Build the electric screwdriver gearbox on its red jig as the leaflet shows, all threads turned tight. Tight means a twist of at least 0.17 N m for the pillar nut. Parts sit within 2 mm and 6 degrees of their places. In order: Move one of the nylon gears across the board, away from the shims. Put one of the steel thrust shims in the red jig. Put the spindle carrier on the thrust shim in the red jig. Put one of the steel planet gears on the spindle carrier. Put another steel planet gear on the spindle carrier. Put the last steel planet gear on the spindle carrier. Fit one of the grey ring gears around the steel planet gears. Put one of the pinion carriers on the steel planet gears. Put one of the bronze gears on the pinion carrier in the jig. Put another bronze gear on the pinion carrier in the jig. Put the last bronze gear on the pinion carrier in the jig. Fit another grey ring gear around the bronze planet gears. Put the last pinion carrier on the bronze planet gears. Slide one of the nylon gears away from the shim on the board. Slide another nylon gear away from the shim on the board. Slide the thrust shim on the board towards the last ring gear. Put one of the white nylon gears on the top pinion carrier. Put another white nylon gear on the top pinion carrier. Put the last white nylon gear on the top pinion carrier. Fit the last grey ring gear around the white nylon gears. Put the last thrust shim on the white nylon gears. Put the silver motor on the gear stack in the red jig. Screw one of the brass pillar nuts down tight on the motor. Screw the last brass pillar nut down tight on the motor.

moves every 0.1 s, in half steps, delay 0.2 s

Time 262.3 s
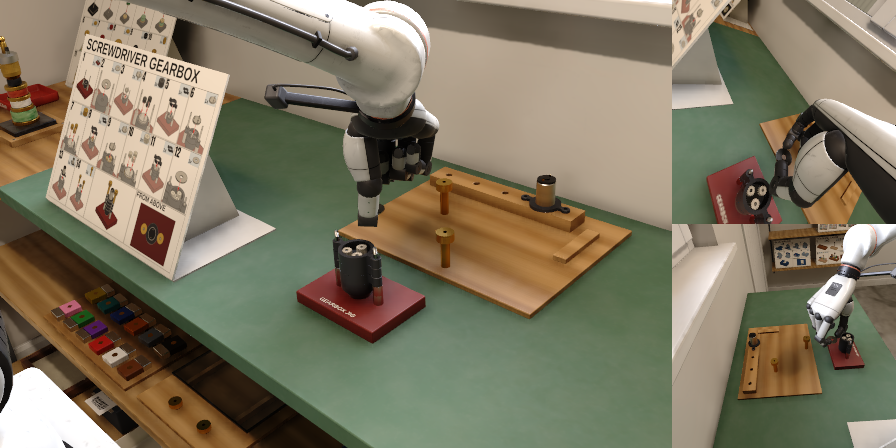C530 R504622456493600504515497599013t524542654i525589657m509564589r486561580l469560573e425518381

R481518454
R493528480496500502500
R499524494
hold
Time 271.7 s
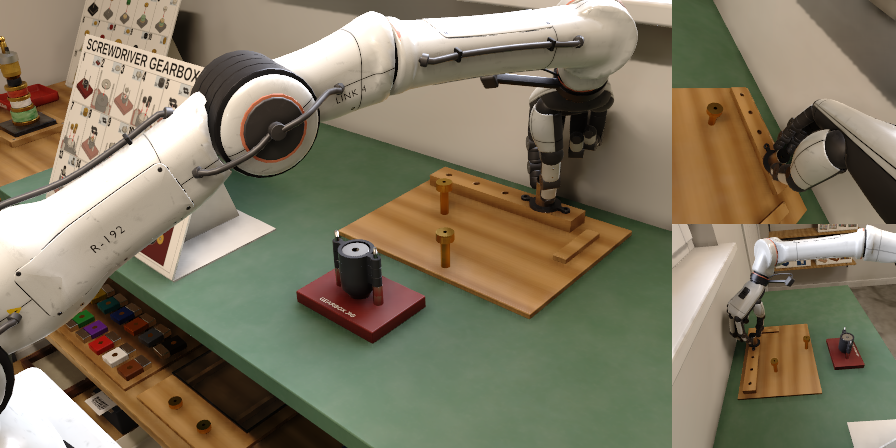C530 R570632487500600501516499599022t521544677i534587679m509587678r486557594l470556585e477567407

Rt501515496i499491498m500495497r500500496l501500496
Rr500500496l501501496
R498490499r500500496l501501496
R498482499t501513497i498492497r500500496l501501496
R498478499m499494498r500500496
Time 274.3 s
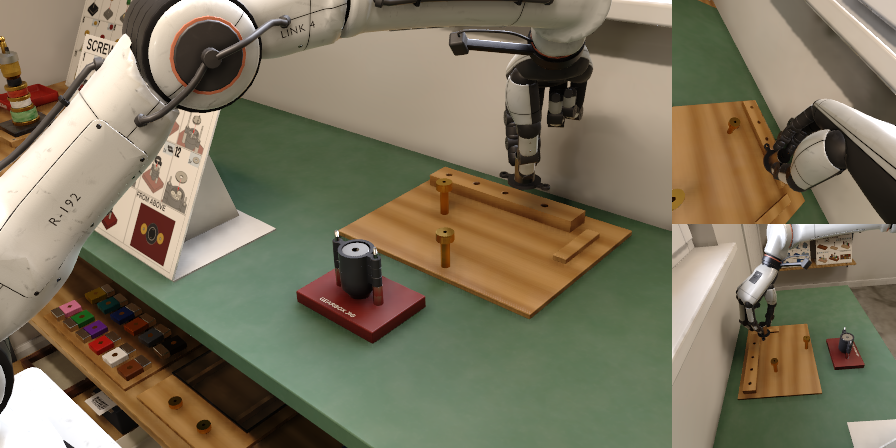C530 R560618481500600501516499599018t521546676i534585678m509586677r486561579l469560572e467548402

R409478441
R408478440
R409480441
R408480443
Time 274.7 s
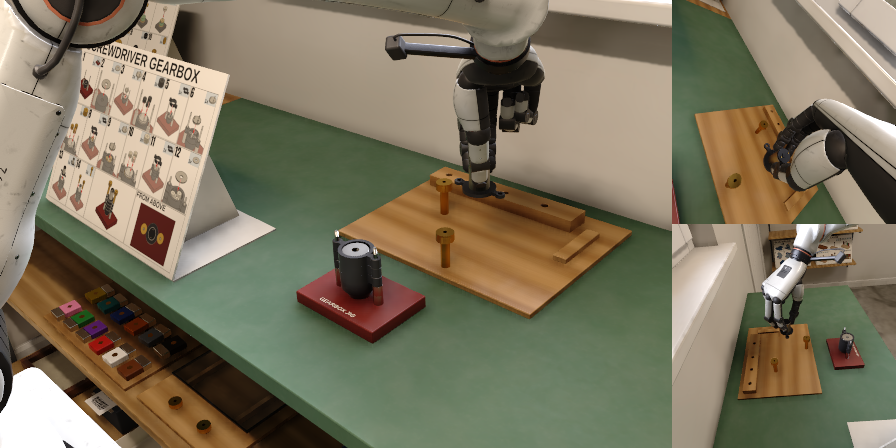C530 R540614468502600502517498599018t521546677i534585678m509586677r486561579l469560572e449530392

R408480443
R409480441m500494498
R411482442
R412488444
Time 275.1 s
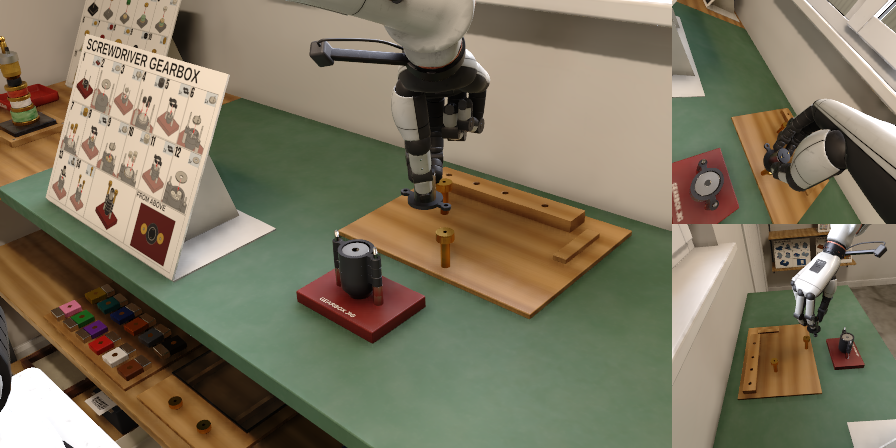C530 R520610455502600502517498599018t521546677i534585678m509586677r486561579l469560572e430520382

R422496448
R436506458
R465520477
R487526491
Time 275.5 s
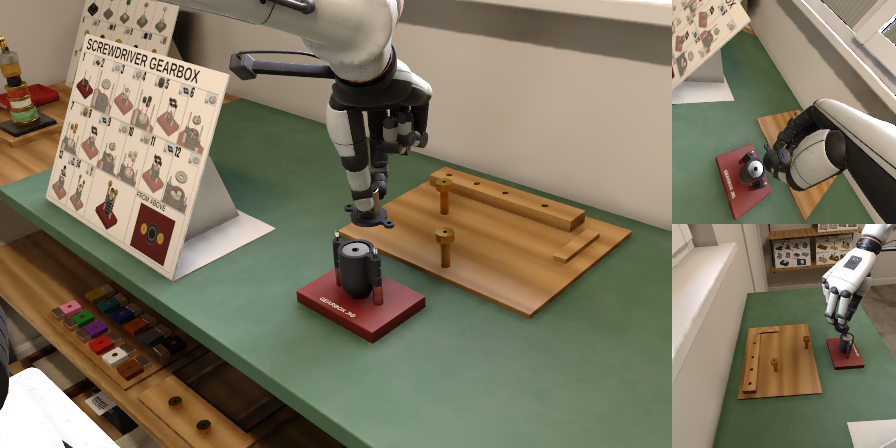C530 R502609444502600502517498599018t521546677i534586678m509586678r486561579l469560572e410516373

hold
R500502500
hold
hold
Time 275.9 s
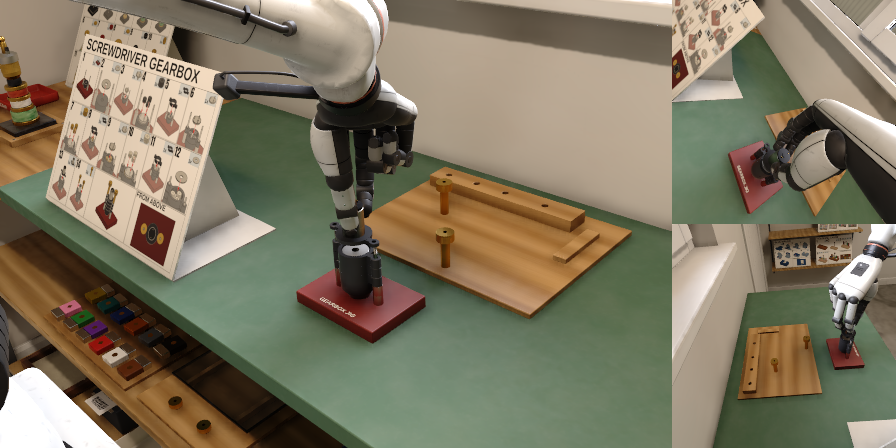C530 R499613442501600501516499599018t521546677i534586678m509586678r486561579l469560572e407516372

hold
hold
R501500498
hold
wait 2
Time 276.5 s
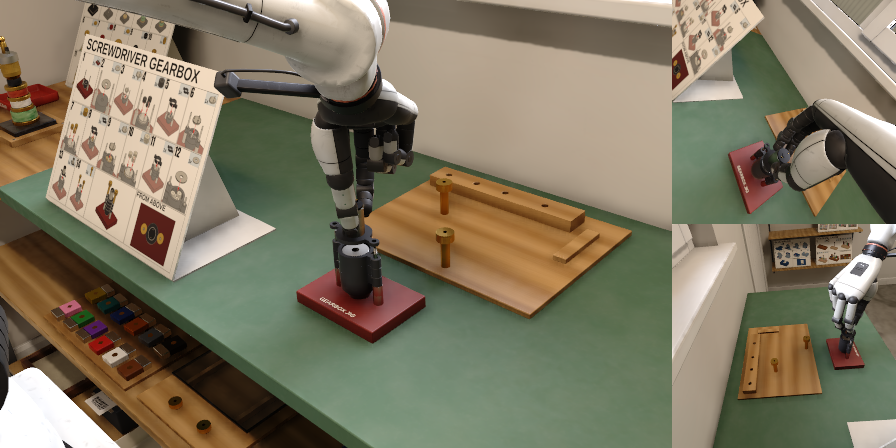C530 R499613442500600501516499599018t521546677i534586678m509586678r486561579l469560572e408516372

R500500500500498500500
R501502498500496500500
R501508498
R501510498
R498508499
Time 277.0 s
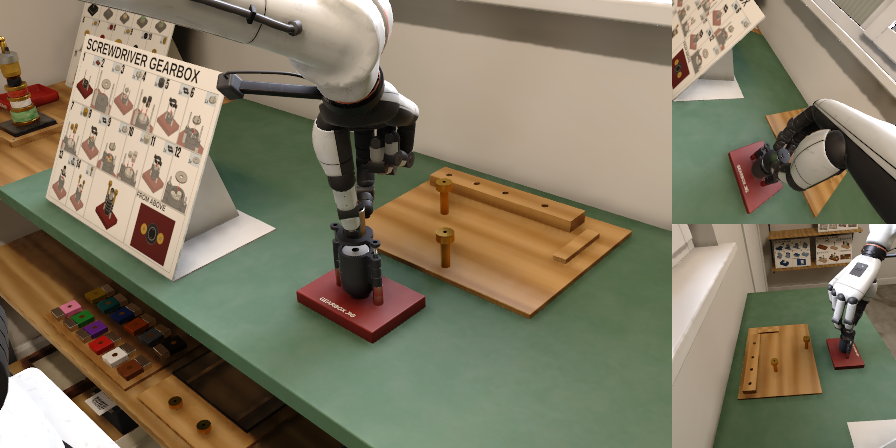C530 R499613442500600501515499599018t521546677i534586678m509586678r486561579l469560572e409516373

hold
hold
R500504500
R500502500
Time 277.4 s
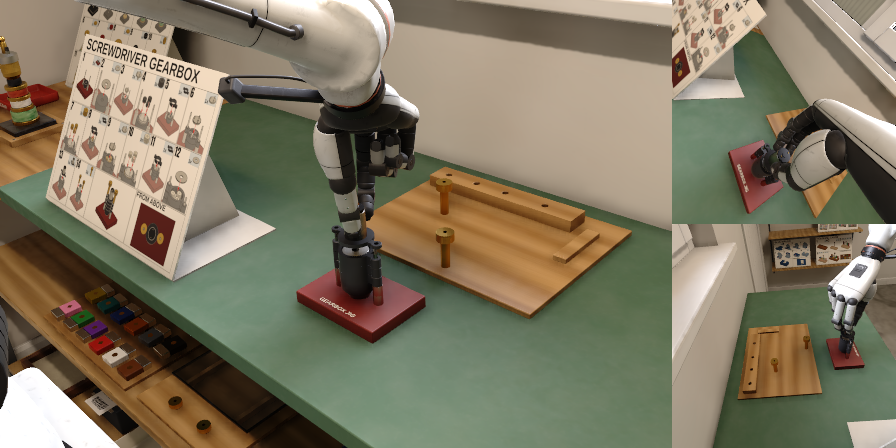C530 R499614442500600501514499599018t521547677i534586678m509586678r486561579l469560572e409516373

hold
R500502500
hold
R497502500
R496502499
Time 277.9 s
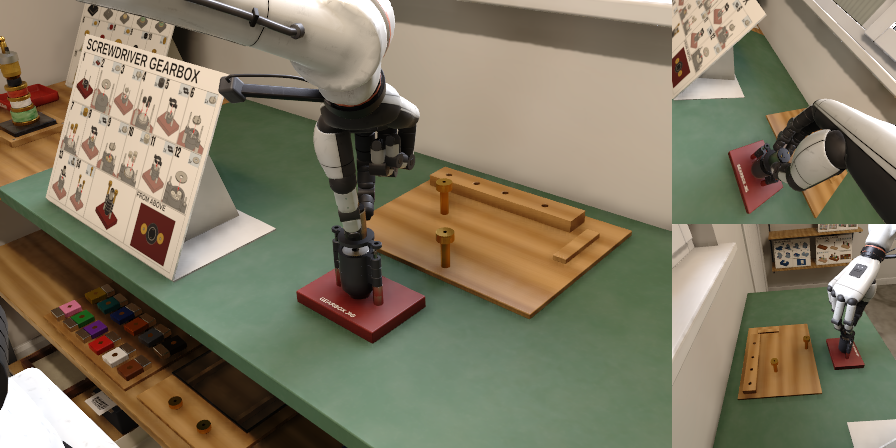C530 R499614442500600501514499599018t521547677i534586678m509586678r486561579l469560572e409516373

R497502498t504519494i497488496m500495498
R501500496
hold
R502500497
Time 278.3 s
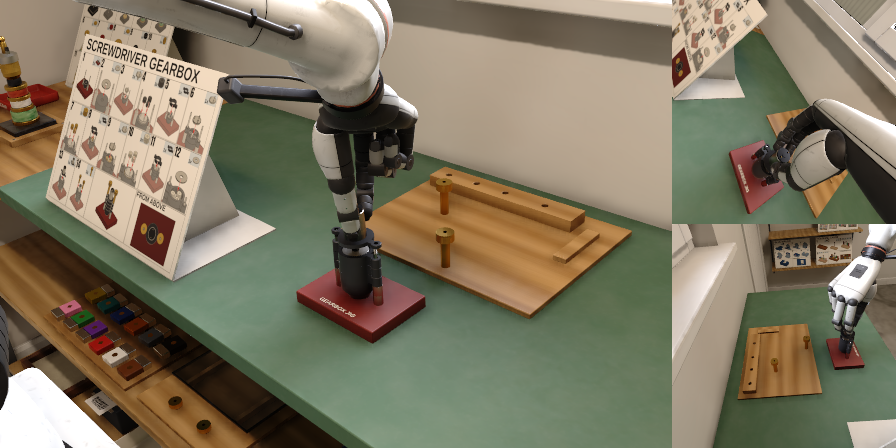C530 R499614442500600501514499599018t521547677i534586678m509586678r486561579l469560572e409516373

hold
R504502498
hold
R503500500
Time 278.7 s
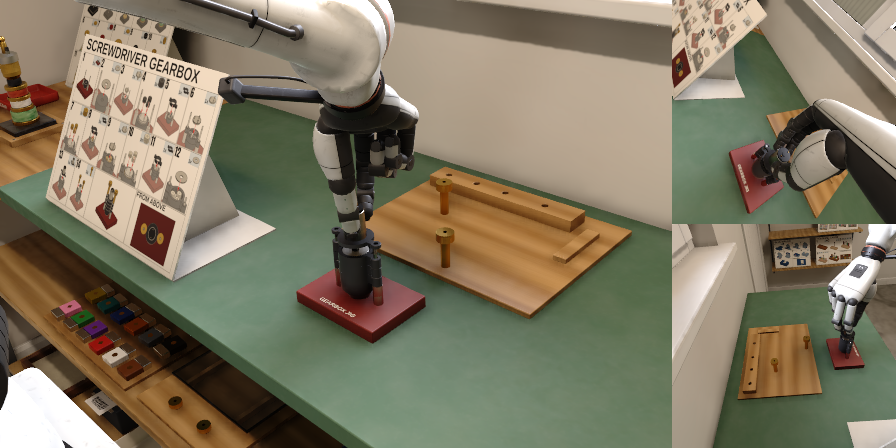C530 R499614442500600501514499599018t522547676i534587678m509587678r486561579l469560572e409516373

hold
R502502501
R500502500
hold
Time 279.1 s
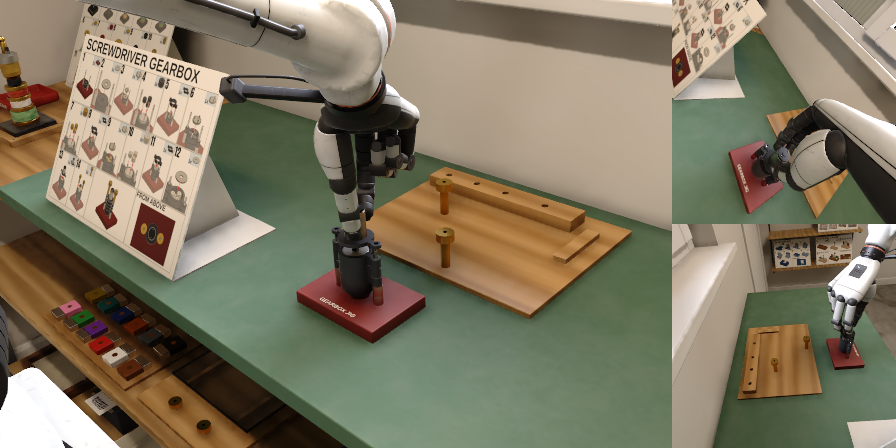C530 R499614442500600501514499599018t522548676i534587678m509587678r486561579l469560572e409516373

R500502497
hold
Rt503517494i497486495
R501504498
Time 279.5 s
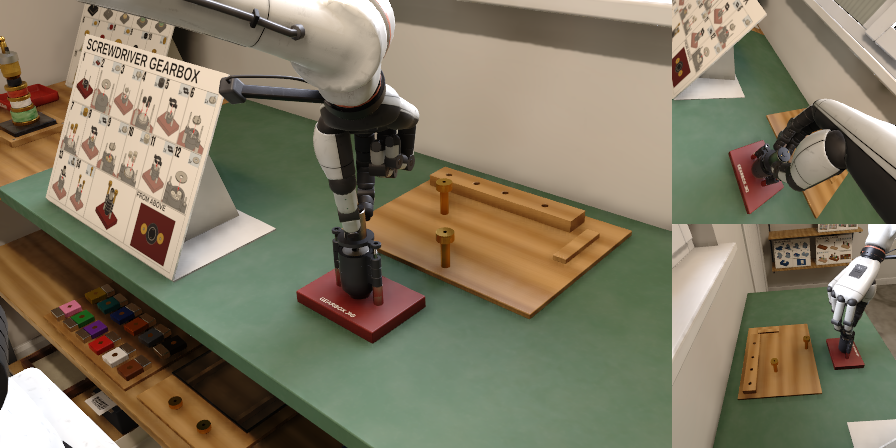C530 R499614442500600501514499599018t522548676i534587678m509587678r486561579l469560572e409516373

R501506498
hold
hold
R501502496
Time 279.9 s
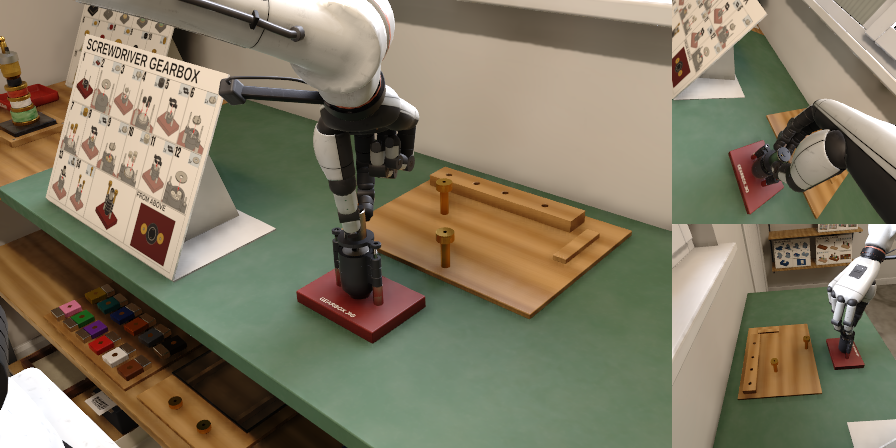C530 R499614442500600501514499599018t522548676i534587678m509587678r486561579l469560572e409516373

hold
R501502498
R500500503
R499498502500496500500
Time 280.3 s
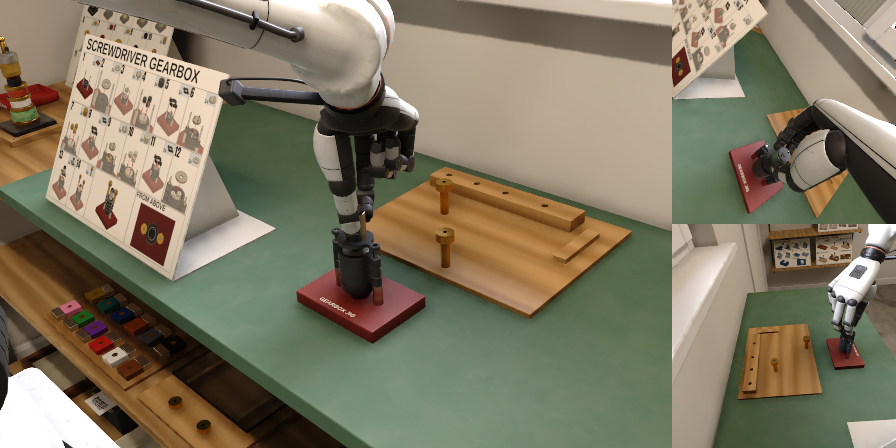C530 R499615442500600501514499599018t522547676i534587678m509587678r486561579l469560572e409516373

R497498500500494500500
R497498498500500500500
R498498496500508500500
R499498494
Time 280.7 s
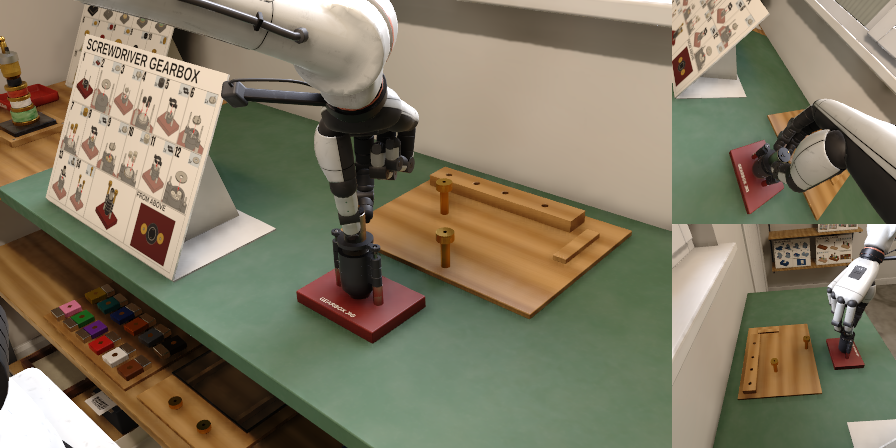C530 R499615442500600501512499599018t522547676i534586678m509587678r486561579l469560572e410516373

Rt502517495m499494499
R502498497500498500500
R504498495500494500500
R504500498
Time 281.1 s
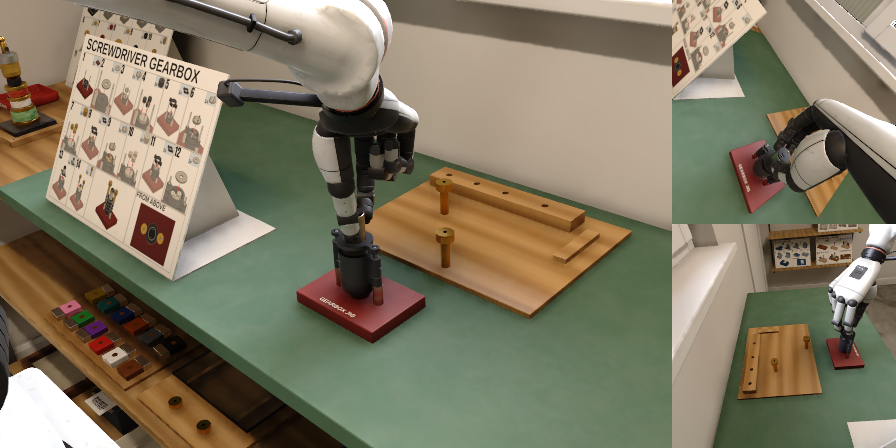C530 R499615442500600501516499599018t522547676i534586678m509587678r486561579l469560572e409516373

R504500498
R502500501500504500500
R500498503500508500500
R499498502498504499500
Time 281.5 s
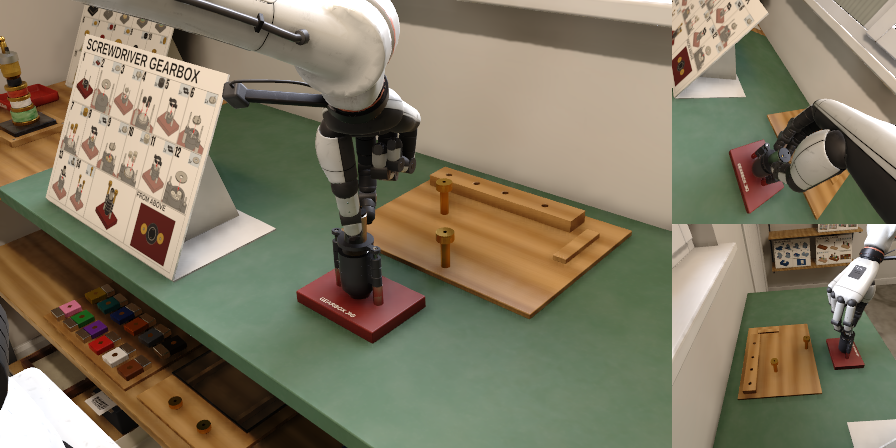C530 R499615442500600501513499599018t522547676i534586678m508587679r486561579l469560572e410516373

R497498500500496497500
R497498500501494498500
R497500498
hold
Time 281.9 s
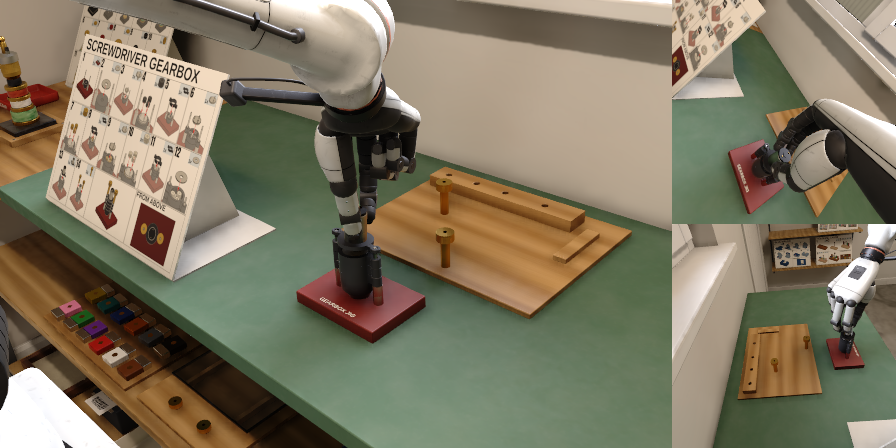C530 R499615442501600501515499599018t521547676i533586678m508587679r486561579l469560572e409516373

R501500496500502500500
R501500498
R498502499
hold
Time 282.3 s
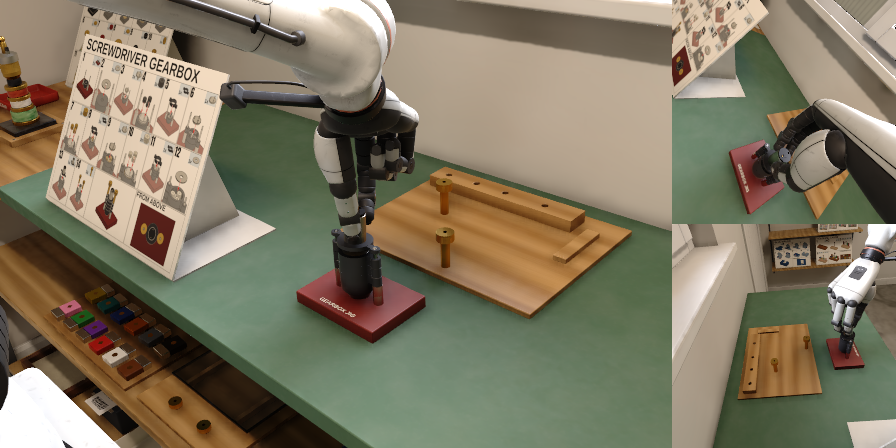C530 R499615442500600501514499599018t522547676i533586678m508587679r486561579l469560572e409516373

hold
R501498498t501517495m500494497
hold
hold
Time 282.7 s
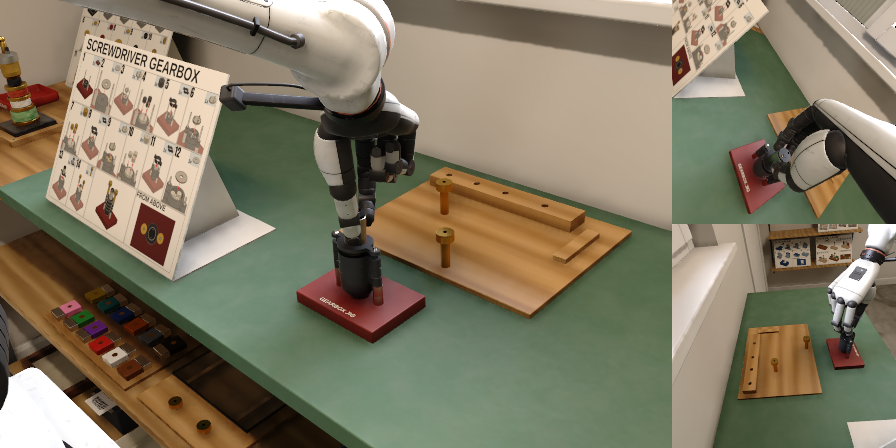C530 R499616442500600501514499599018t522547676i533586678m508587679r486561579l469560572e409516373

R498504499
R498510499
hold
R501508498
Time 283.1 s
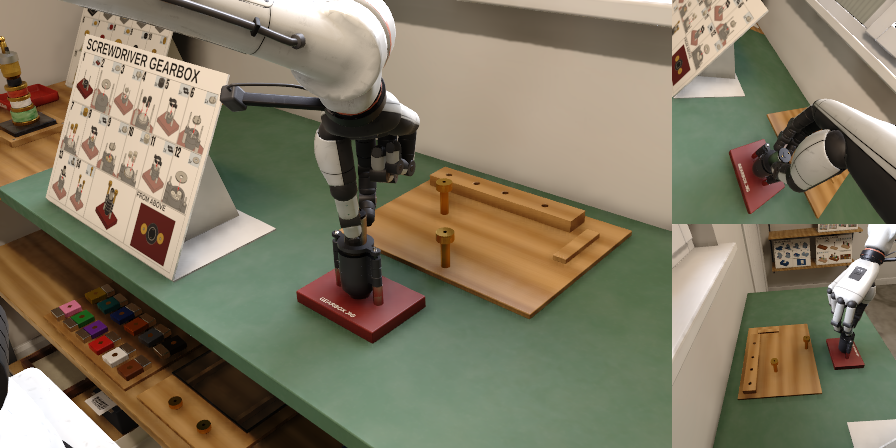C530 R499616442500600501514499599018t521547676i533586678m508586678r486561579l469560572e410516373

hold
hold
R501504498
R501502498
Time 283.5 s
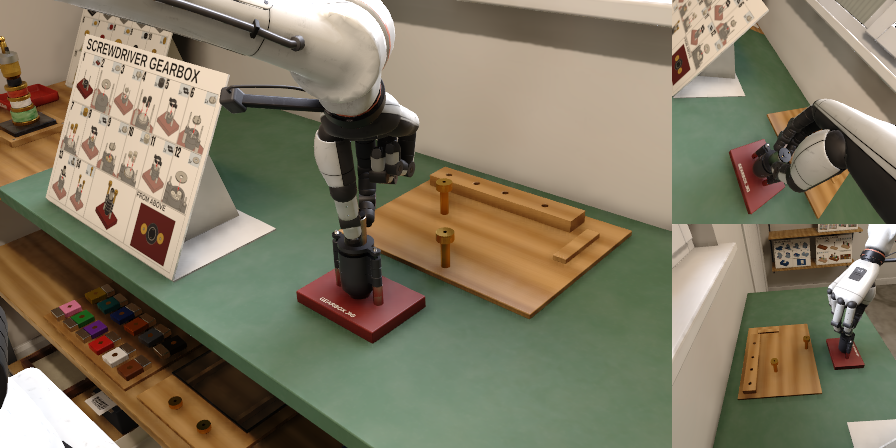C530 R499616442501600501514499599018t521547676i533586678m508586678r486561579l469560572e410516373

R500502500
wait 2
R498502499
hold
R500502497
hold
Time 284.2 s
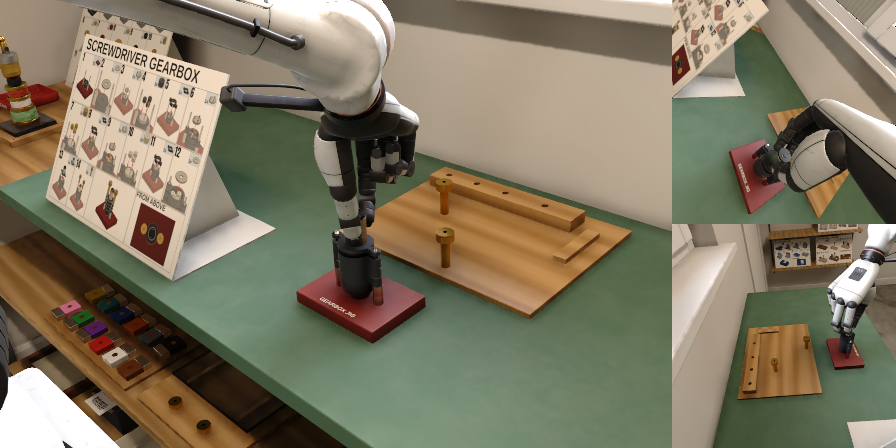C530 R499616442500600501514499599018t521547676i533586678m508586678r486561579l469560572e410516373

R501502496
R502502497
hold
R503502500
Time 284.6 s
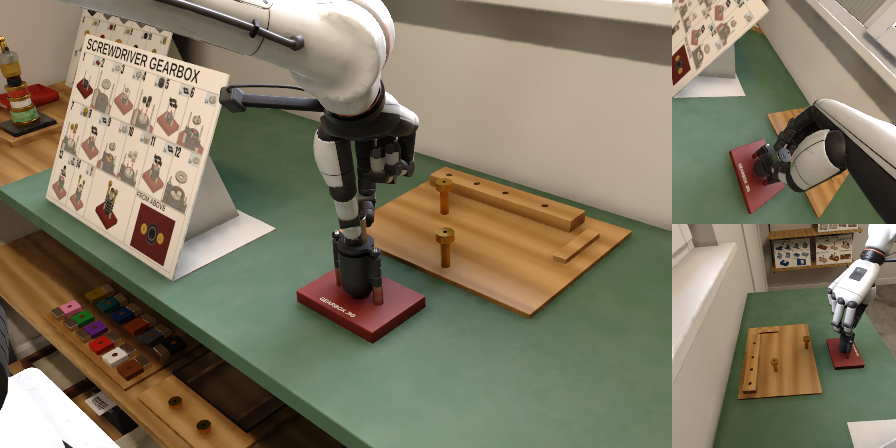C530 R499616442500600501514499599018t521547676i533586678m508586678r486561579l469560572e409516373

hold
R502502501
R500502500
R500506497
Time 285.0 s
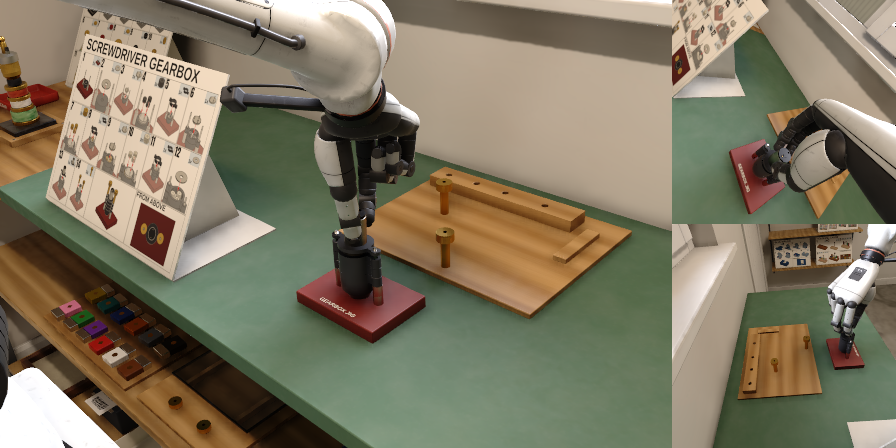C530 R499616442500600501514499599018t521547676i533586678m508586678r486561579l469560572e410516373

R500510497
hold
R500510497
hold
